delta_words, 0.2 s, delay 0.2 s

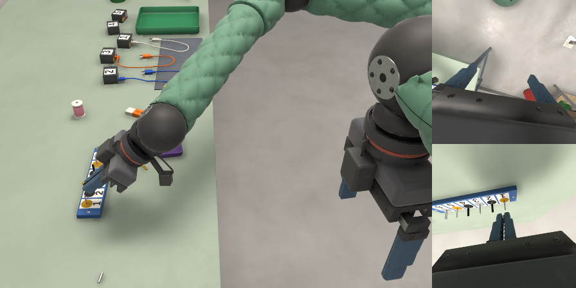R -249 624 630, -73 68 0, 5 5 -100, 4. L 178 402 339, 0 100 0, 17 0 -98, 110. Camera 686, 0 64 77, 100 0 0

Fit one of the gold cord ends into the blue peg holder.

R left 3 down 8 near 3 tipnear 3 cw 1 tipleft 7 close 4 L right 0
